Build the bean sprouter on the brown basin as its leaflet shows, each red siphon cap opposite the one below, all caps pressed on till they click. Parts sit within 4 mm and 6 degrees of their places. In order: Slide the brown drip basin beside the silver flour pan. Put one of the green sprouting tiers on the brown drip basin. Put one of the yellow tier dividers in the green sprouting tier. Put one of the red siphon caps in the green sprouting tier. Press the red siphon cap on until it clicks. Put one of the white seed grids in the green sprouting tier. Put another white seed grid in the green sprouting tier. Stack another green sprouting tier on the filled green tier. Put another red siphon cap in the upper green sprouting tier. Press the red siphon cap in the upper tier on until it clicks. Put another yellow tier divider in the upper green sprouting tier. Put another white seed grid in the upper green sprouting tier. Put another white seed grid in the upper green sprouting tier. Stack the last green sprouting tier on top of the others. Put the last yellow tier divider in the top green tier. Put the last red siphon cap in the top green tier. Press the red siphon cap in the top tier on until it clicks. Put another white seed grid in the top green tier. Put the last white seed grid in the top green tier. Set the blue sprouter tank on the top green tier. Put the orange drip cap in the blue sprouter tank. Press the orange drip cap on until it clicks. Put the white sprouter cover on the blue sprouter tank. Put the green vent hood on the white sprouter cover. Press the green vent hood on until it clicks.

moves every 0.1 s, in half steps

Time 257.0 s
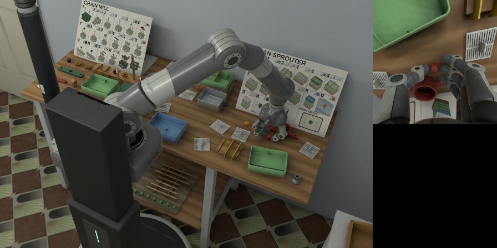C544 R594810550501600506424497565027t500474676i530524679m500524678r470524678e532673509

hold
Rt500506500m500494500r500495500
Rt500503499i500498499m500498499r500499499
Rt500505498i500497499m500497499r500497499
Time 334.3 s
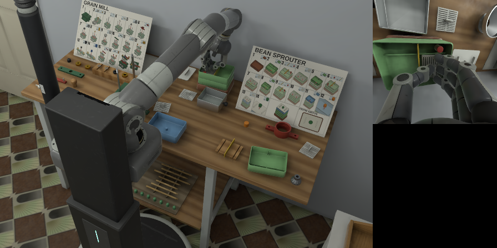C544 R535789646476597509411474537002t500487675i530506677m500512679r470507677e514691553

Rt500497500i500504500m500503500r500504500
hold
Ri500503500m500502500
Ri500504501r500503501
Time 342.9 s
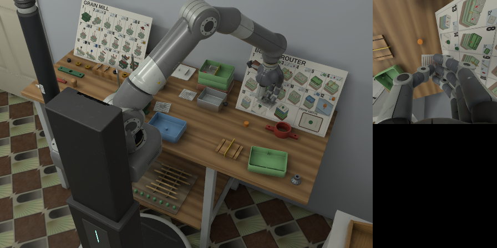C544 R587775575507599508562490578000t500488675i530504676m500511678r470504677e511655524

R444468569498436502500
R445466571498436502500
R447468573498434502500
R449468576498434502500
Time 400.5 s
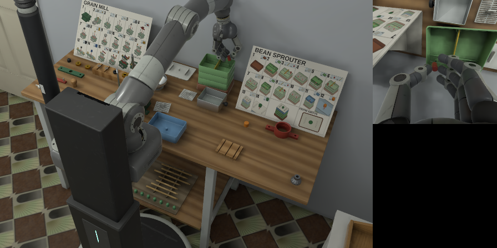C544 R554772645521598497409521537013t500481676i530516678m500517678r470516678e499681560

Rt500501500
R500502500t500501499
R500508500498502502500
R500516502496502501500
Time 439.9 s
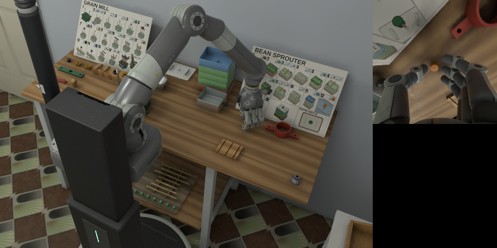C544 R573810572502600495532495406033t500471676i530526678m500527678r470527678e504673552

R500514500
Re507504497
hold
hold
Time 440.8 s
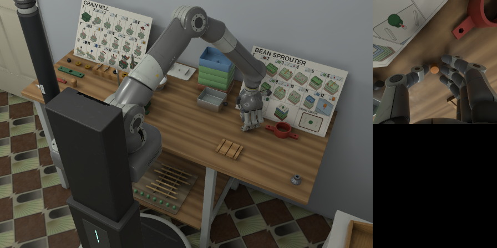C544 R573812572502600495532495406026t500474676i530523678m500523678r470524678e505674551

Rt500504500i500496500m500496500r500496500
Rt500500501i500501500m500499500r500501500
Rt500503499i500499500m500499500r500499500
Rt500506498i500498499m500497499r500497499
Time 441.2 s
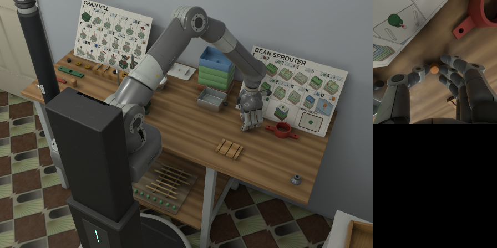C544 R573812572502600495532495406021t500477676i530521678m500520678r470522678e505674551

R500496500t500510497i500495499m500495499r500494499
R500480500m500495498
R498458502498496500500m500493498
R484436509498478500500i500498500m500491498r500498500
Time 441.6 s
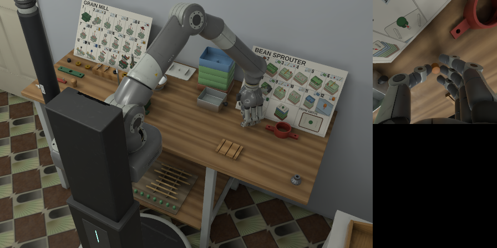C544 R572806572502600495536494407017t500481675i530517677m500522678r470517677e503672551

R472424519500458500500t500504499
R462428527500442502500t500503499m500493498
R457440530500432502500t500502500r500501500
R459450533500428502500t500501500i500501500m500494498
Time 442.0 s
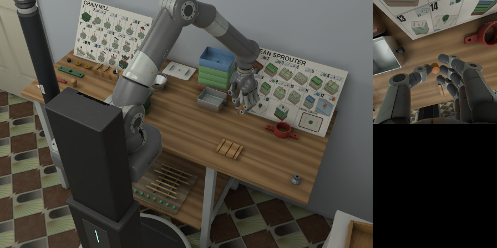C544 R564791578504600497574495433018t500480675i530516677m500521679r470516677e496659545

R461454535498426502500t500500501m500495498r500502500
R461456535498426502500i500502501r500502501
R464456538500426500500t500500499i500502501m500496499
R466456536500428502500t500501499i500502501r500502501
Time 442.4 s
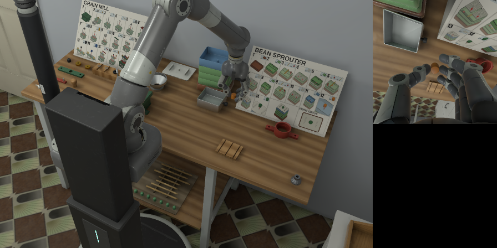C544 R555781587506600499599494485019t500478676i530518677m500520678r470518678e491651540

R468458537500428502500t500501499m500497499
R472458539500426502500
R472456541500426502500t500502500
R475456542500428502500t500503499m500496499r500499500
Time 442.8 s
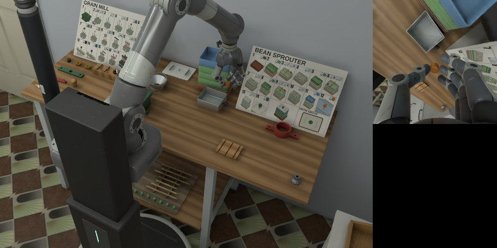C544 R549771595505600501591495541019t500478676i530519678m500520678r470519678e489647535

R477456542500426500500i500499500
R479458543500426500500
R481458543500426502500
R483462546500426502500
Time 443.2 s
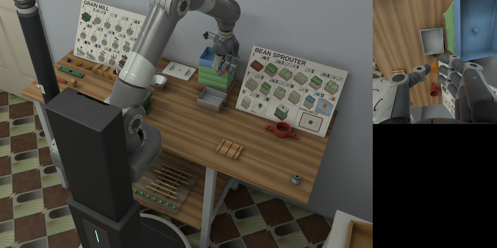C544 R544761605503600504554495584018t500478676i530518678m500520678r470518678e490646533

R487466546500428502500i500501500m500497499
R488474549500426502500t500502500
R490484549500426500500r500501500
R492490549502426500500
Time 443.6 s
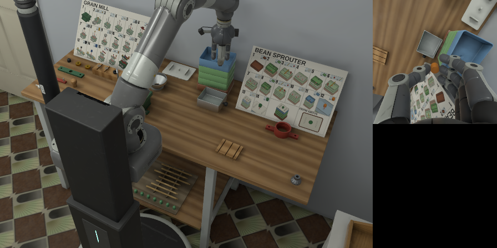C544 R541756616500600504499496600019t500478676i530519678m500520678r470518678e493649534

R494492550502426500500
R496496550500426500500t500501499
R498500553500424500500
R501506555500424500500
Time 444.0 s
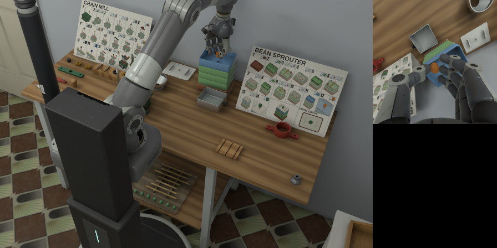C544 R540755626498600504451496587019t500478676i530519678m500520678r470519678e498656540

R504510554500428500500
R504522552500432500500t500503499i500499500m500496499r500499500
R503530545502440500500t500504499
R504536533502458500500t500505499
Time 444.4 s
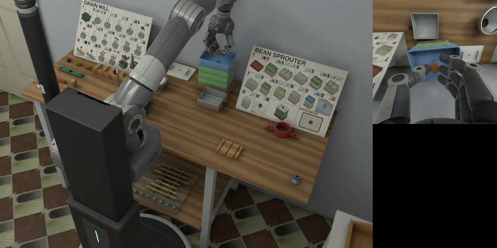C544 R541761638495600502412495547018t500478676i530518678m500520678r470518678e503669549

R502534521500474500500
R500524510500486500500t500503499
R501510504
R502502500502500498500t500501500m500496499
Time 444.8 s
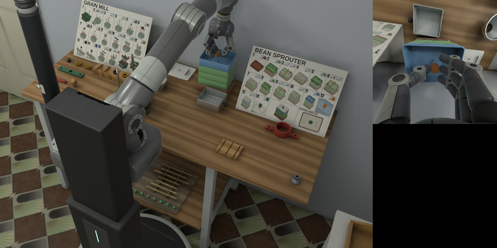C544 R541765640495600501408495539018t500479676i530518678m500520679r470518678e504675552

Ri500501500m500497499r500501500
Rt500501500
Rt500501500
R500502498
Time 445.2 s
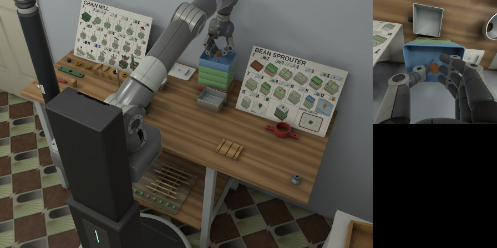C544 R541765640496600502408495539019t500478676i530519678m500520679r470519678e504674552

R502510498500498502500
R504520499499498504500
R504522499499500504500
R500516500
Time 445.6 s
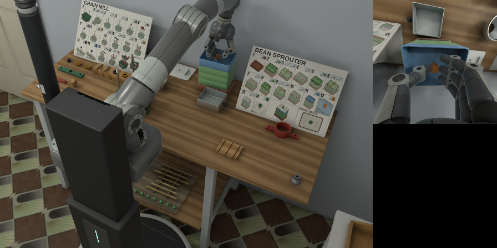C544 R542769640493600501408493538019t500478676i530519678m500520678r470519678e506677552

R498512500
R498510500m500498499
R500510500
R500508500
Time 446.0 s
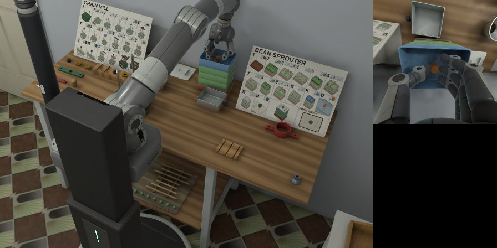C544 R542772640493600501408493538019t500478676i530519678m500520678r470519678e506678552

hold
hold
hold
R500502500
R500506500
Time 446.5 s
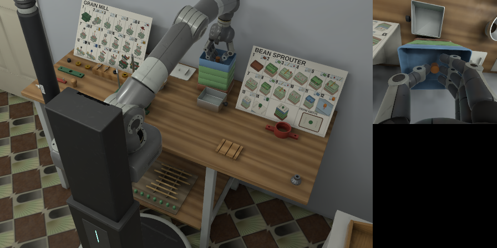C544 R542772640493600501408493538019t500478676i530519678m500520678r470519678e506678553

R500508498
R500506498
R500502500
hold
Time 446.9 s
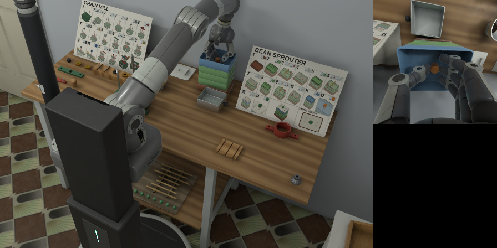C544 R542773640493600501408493538019t500478676i530519678m500520678r470519678e506678553

hold
Rt500501500m500499500
Rt500499500m500500501
Rt500498500i500502500m500502500r500502500
Rt500497500i500503500m500503500r500503500
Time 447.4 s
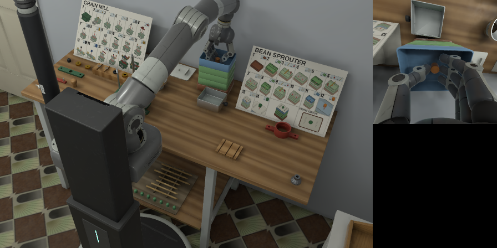C544 R542773640493600501408493538021t500477676i530519678m500521679r470519678e506678553

Rt500496500i500504500m500504499r500504500
Rm500502500
Rt500498500
Rt500500499r500501500
Ri500501500
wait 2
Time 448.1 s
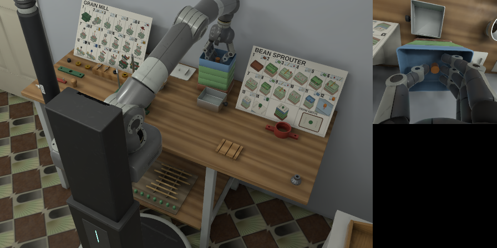C544 R542773640493600501408493538026t500474676i530523678m500524678r470523678e506678553

R500498500
R502490498499500496500
R504478499496500489500
R505472497494500487500
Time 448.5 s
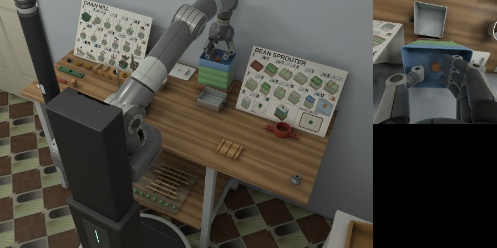C544 R542771640497600500408497539026t500474676i530524678m500524678r470523678e505677553

R505472497495500485500
R502480498498500489500
R502490498499500496500
hold
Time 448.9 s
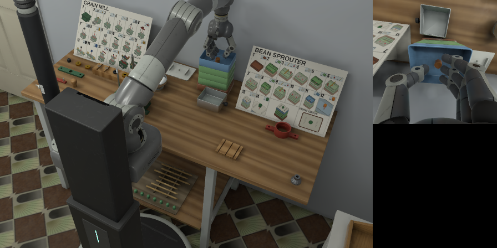C544 R543766639505600498408505539026t500474676i530524678m500524678r470523678e501673553

hold
hold
R498502500t500504500i500496500m500494499r500495500
R500504500
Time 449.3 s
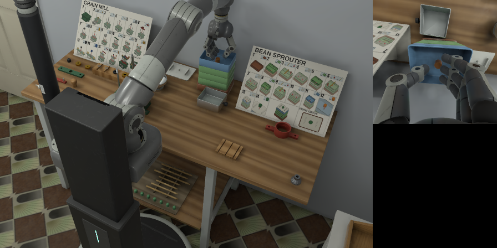C544 R543767639504600498408505539023t500475676i530522678m500521678r470521678e501673553

R500504500t500504500i500496500m500494500r500495500
R500504500t500504500i500496500m500495500r500495500
R500504500t500504500i500496500m500496500r500495500
R500504500t500504500i500496500m500495500r500495500
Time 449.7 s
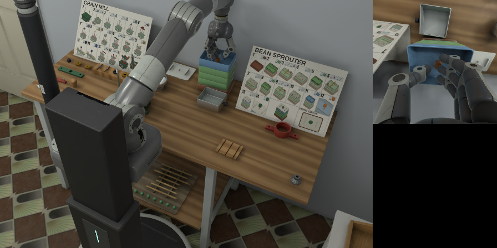C544 R543768639504600498408505539013t500479676i530518678m500516678r470516678e502674553

R500504500t500504500i500495500m500495500r500495500
R500504500t500504500i500496500m500495500r500495500
R500508500t500504500i500495500m500495500r500495500
R500512500t500504500i500495500m500495500r500495500
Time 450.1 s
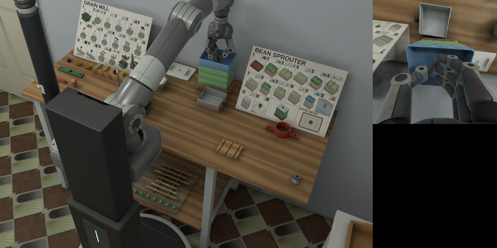C544 R543769639504600498408505539002t500484675i530512678m500509678r470510678e502674554

R500518500t500504500i500495500r500496500
R502524498t500504500i500495500
R502528498t500504500
R505530497t500505500m500501502
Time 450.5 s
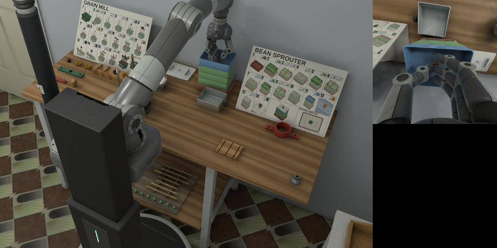C544 R542770640504600499408505539000t500486676i530507678m500505675r470507678e502675554

R507530497t500502499m500504502r500499500
Rt500504498i500499499m500502502r500498499
Rt500503498m500503502
hold
R507524497
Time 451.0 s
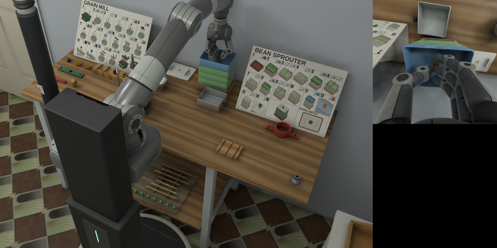C544 R543770640504600499408505539000t500487676i530506677m500506674r470505677e502675554

R507512497t500502499
R507498497
R505490497
R500486498
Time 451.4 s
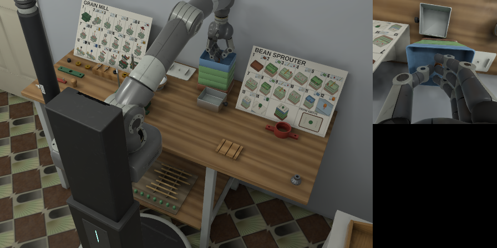C544 R544769639504600498408505539000t500487675i530506677m500509677r470505677e502674553

R498486500t500504499i500498500m500498500r500498500
R498490502t500507497i500497499m500497499r500497499
hold
Rt500503499i500499500r500500499
Rt500500501i500502501m500499500r500502501
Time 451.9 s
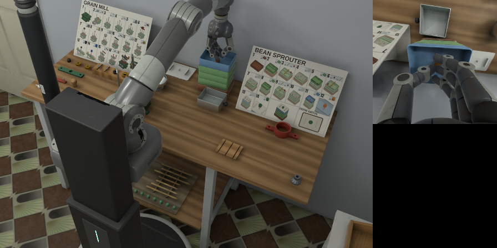C544 R543767639504600498408505539000t500489675i530504677m500509678r470503676e501674553

Rt500499500
R500494500i500503501m500499500r500502501
R493472505t500487502i500515503m500512502r500515503e499492496
R481450513t500467504i500531504m500534503r500539504
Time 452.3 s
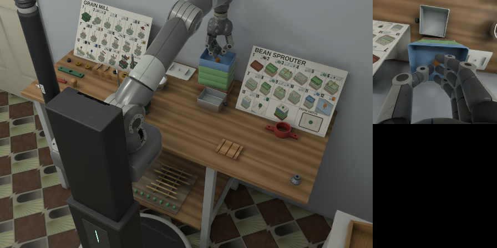C544 R543764640504600498408505539001t500486675i530508678m500511678r470507678e501673553

R458452528502502500500t500452502i500548502m500551501r500546502
R432466544502502502500t500460500m500542499r500545498
R415484559501504504500t500470497
R403498567501504504500i500517497m500511497r500516497
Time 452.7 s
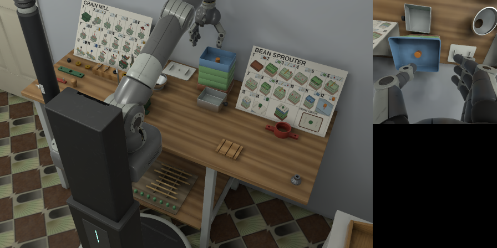C544 R529756649503600499409503540093t500443678i530553680m500559679r470557679e495673557

R406504565501504504500m500505499
R416508557501504504500
R437522543
R455542530502500502500
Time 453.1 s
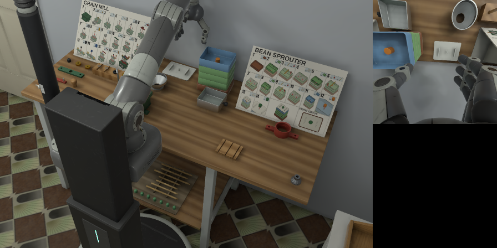C544 R510759661500600499410501543105t500435676i530563678m500563678r470564678e486680566

R464572526502500502500
R467598524504502503500
R465614524
R467614522
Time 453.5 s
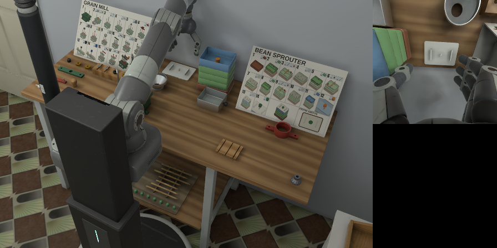C544 R501782667499600500410499544106t500434676i530563678m500563678r470564678e484690571

R470608521
R476596518502502500500
R486576511
R493554507
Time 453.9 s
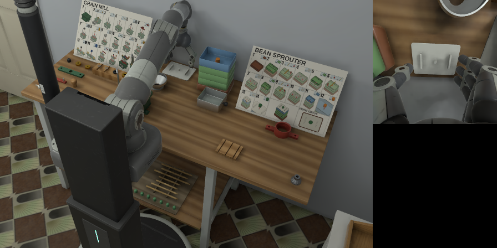C544 R496801670498600500410498545106t500434676i530563678m500563678r470564678e481704576

R495528503
R498510502
hold
R500498500502500502500
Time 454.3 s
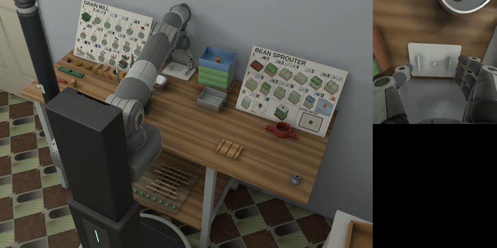C544 R496804671498600501410498544106t500434676i530563678m500563678r470564678e481707577

hold
R502500500
hold
R500502500
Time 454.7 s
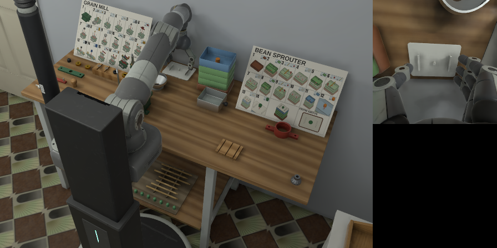C544 R496804671497600501410497544106t500434676i530563678m500563678r470564678e482707576

R500512498
R500522498
R500528500
R500526500
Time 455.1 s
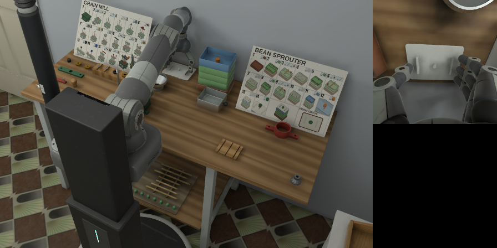C544 R496809671497600501410497544106t500434676i530563678m500563678r470564678e482709577

R500520500
R500512500
R500508500
hold
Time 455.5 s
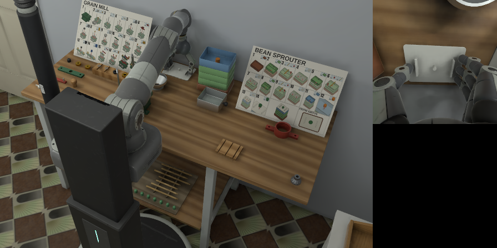C544 R496811671498600501410497544106t500434676i530563678m500563678r470564678e481711577

hold
R500502498500500500500t500508500i500495500m500493500r500495500
Rm500491500
R500502500i500495500m500496500r500495500
